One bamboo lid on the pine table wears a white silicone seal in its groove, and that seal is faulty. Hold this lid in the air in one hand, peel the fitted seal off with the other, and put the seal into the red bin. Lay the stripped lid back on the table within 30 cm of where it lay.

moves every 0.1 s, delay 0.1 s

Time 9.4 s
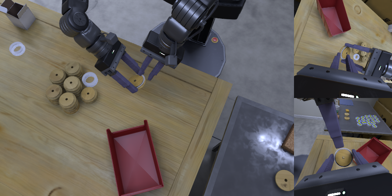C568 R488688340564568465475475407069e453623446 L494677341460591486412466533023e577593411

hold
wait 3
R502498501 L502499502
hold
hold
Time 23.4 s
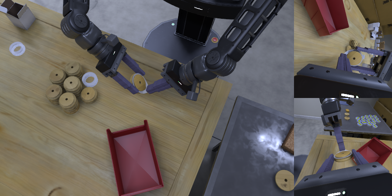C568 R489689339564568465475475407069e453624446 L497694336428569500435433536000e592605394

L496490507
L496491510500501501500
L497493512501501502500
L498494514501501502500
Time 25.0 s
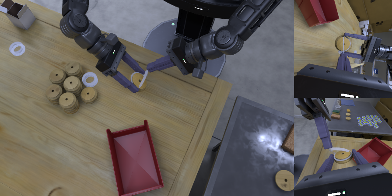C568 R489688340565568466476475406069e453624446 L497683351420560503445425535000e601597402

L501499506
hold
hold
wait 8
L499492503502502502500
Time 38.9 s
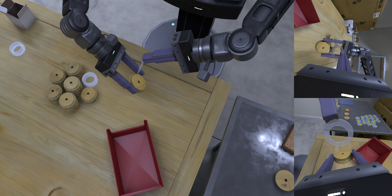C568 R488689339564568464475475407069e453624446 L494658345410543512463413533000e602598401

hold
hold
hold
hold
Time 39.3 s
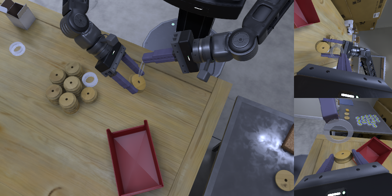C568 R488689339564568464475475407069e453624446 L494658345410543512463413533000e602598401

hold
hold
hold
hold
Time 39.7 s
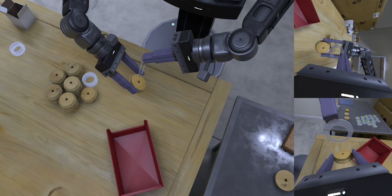C568 R488689339564568464475475407069e453624446 L494658345410543512463413533000e602598401

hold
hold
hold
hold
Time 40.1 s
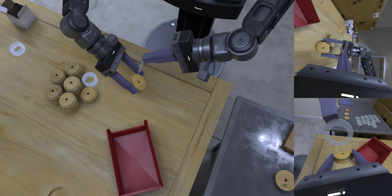C568 R488689339564568464475475407069e453624446 L494658345410543512463413533000e602598401

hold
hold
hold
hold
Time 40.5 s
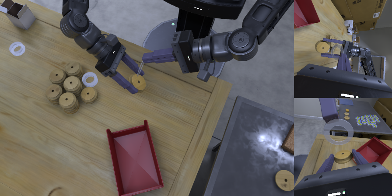C568 R488689339564568464475475407069e453624446 L494658345410543512463413533000e602598401

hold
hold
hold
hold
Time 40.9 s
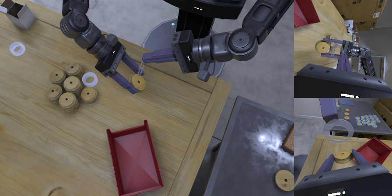C568 R488689339564568464475475407069e453624446 L494658345410543512463413533000e602598401

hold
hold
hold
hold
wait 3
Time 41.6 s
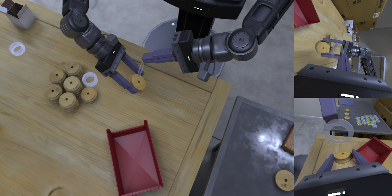C568 R488689339564568464475475407069e453624446 L494658345410543512463413533000e602598401

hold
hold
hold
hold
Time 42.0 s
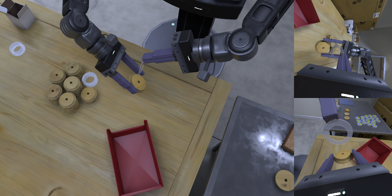C568 R488689339564568464475475407069e453624446 L494658345410543512463413533000e602598401

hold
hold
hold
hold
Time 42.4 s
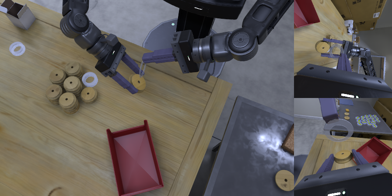C568 R488689339564568464475475407069e453624446 L494658345410543512463413533000e602598401

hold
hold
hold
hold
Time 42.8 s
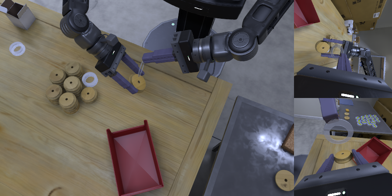C568 R488689339564568464475475407069e453624446 L494658345410543512463413533000e602598401

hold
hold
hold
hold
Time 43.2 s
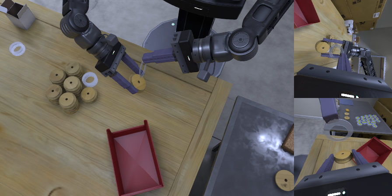C568 R488689339564568464475475407069e453624446 L494658345410543512463413533000e602598401

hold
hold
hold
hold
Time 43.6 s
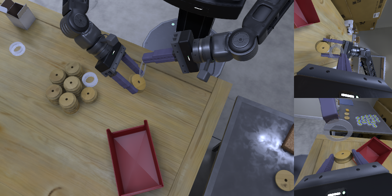C568 R488689339564568464475475407069e453624446 L494658345410543512463413533000e602598401

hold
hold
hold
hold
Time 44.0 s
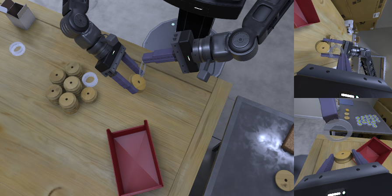C568 R488689339564568464475475407069e453624446 L494658345410543512463413533000e602598401

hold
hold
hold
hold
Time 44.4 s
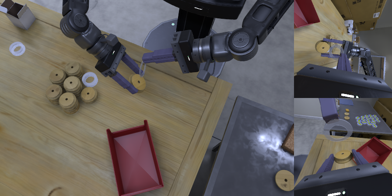C568 R488689339564568464475475407069e453624446 L494658345410543512463413533000e602598401

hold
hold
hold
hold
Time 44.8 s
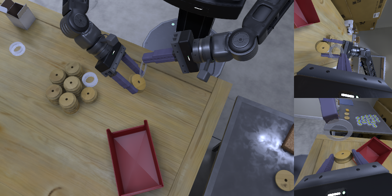C568 R488689339564568464475475407069e453624446 L494658345410543512463413533000e602598401

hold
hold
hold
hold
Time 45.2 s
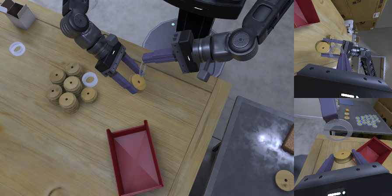C568 R488689339564568464475475407069e453624446 L494658345410543512463413533000e602598401

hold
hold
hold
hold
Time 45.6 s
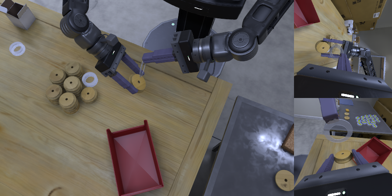C568 R488689339564568464475475407069e453624446 L494658345410543512463413533000e602598401

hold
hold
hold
R499503502500502499500 L500501497499499498500
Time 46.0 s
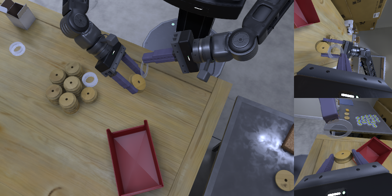C568 R488689339564568464475475407069e453624446 L494658345410543512463413533000e602598401

R497507503501504499500 L498504493497499497500
R493512504502507499500 L495508487494498494500
R491517505503510498500 L494513481492496491500
R488523507504513497500 L492516477491495490500
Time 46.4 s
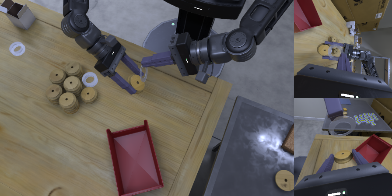C568 R487691340563568462471476408069e452623448 L493660343412546510460416536000e600599400

R487526507505515497500 L491517473490494488500
R486527507505515497500 L492518471489493487500
R486527507504515497500 L492518471488493487500
R486528508504515497500 L492518471488494487500
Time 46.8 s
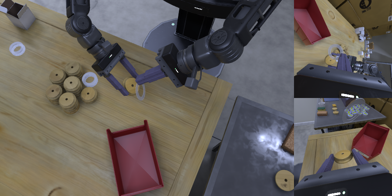C568 R481703343557568453449485415069e448624452 L489668330422562494442432544000e591600398

R486527508505515497500 L492517471488494487500
R486527507505515497500 L492517470488493487500
R486527507505515497500 L493517471489493487500
R488524507504513498500 L493517471489494487500
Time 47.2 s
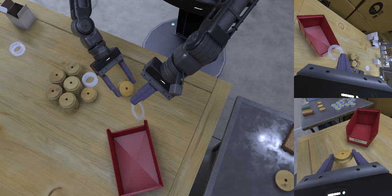C568 R475716346548569446430493429069e445625455 L485676316437574475426453548000e578603398

R490520506503511498500 L493516470488494487500
R493514505503508498500 L493516470488493487500
R495508503502505499500 L493516471488493487500
R499503501 L494518473489494488500
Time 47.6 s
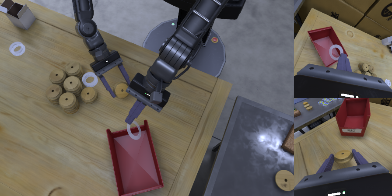C568 R470725348541570442419500442069e443628456 L481684303455579458415476547000e561610398

R501500501 L495521477490495490500
L496527483492496492500
L498533488494497494500
L500538493
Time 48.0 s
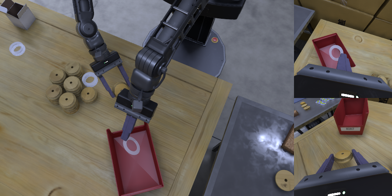C568 R469727348540571442418500443069e443628456 L478694293471578444410496542000e547624398

L501540498
L503538500
L502534501
L501527501
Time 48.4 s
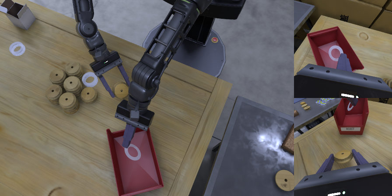C568 R469727348540571442418500443069e443628456 L477711291473577442409500541000e543634396

L501520501
L502513501
L502509500500500500530
L501505500
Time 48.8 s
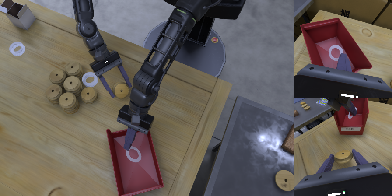C568 R469727348540571442418500443069e443628456 L477720291473577442409500541000e542639395

hold
hold
hold
hold
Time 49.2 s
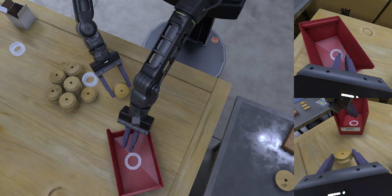C568 R469726348540571442418500443069e443628456 L477723291473577442409500541020e542640395

hold
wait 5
R502499500
hold
hold
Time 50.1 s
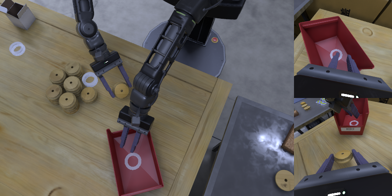C568 R470726348540571442418500443069e443628456 L477722291473577442409500541030e542640395

hold
R501504501 L501494501
R501509501 L502488501
R501513500 L501478501
R500516500 L501471501
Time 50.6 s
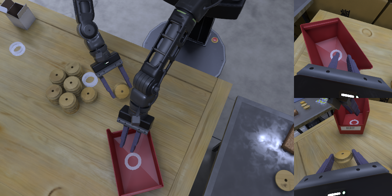C568 R470729348541571442418501443069e443629455 L477720290473577442409500541030e542638395

R500516502 L502463501
R499513503 L503459501500500499540
R499509503 L505456502500500500540
R499508503 L510456502500499500540
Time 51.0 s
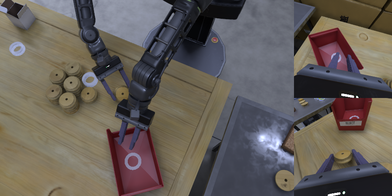C568 R469735348541570442418501443069e441635455 L478707291473577442409500541030e544631397

R500508503 L517456503500499500540
R499510504 L522458504500500500540
R500508503 L524463503500500500540
R500506502500501501517 L522469503500500500540
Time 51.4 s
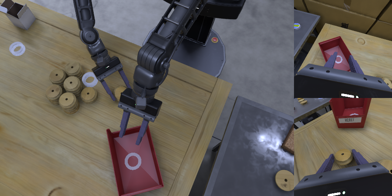C568 R468739350541570441418500443069e440637455 L484686292474576441409500541050e550618400

L516477503500500500540
R501501501501500500500 L511485503500500500540
L506493502500500499534
hold
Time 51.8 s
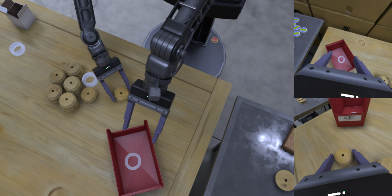C568 R468741350540570441417500444076e440638455 L491676293473576441409500541086e556610403

L501499500
hold
L501499501
hold
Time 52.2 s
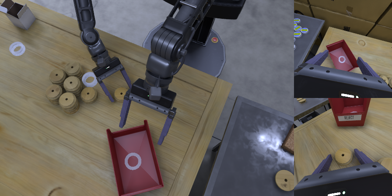C568 R468741350540571442417500444086e440638455 L491675293474577441409501541110e556610403

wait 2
R501496501
R501492501
R501486501
R500480501500500500524
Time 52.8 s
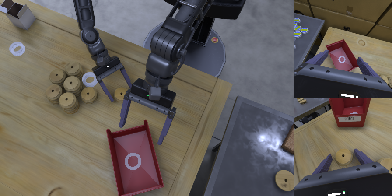C568 R468739350540571442417500444086e440637455 L491675293474577441409501541110e556610403

R499473502
R498467504
R497463507e508472510
R496460509
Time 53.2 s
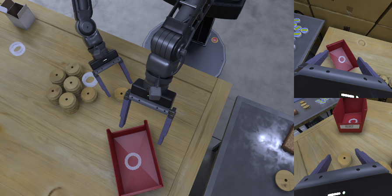C568 R467728351540571441417500444092e442628458 L491675293474577441409501541110e556610403

R495458509
R495459510
R495463509
R496468508
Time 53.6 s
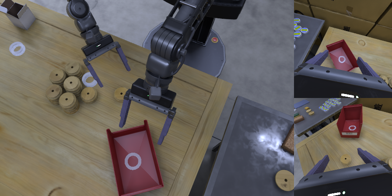C568 R464708355540571441417500444110e446615465 L491675293474577441409501541110e556610403

R498477506
R499485503
R500493501
R500497501
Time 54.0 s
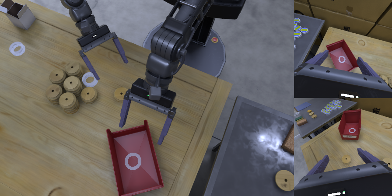C568 R463699357540571442417500444110e449609470 L491675293474577441409501541110e555610403

R501499501
hold
hold
hold
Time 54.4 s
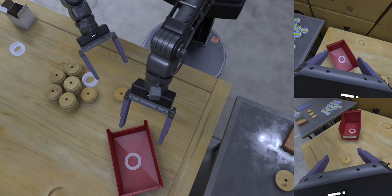C568 R463699357540571442417501444110e449609470 L491675293474577441409501541110e555610403

hold
hold
hold
hold
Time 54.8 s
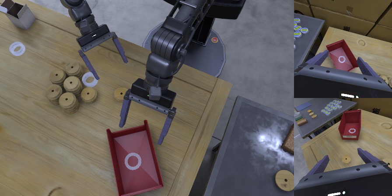C568 R463699357540571442417501444110e449609470 L491675293474577441409501541110e555610403

done
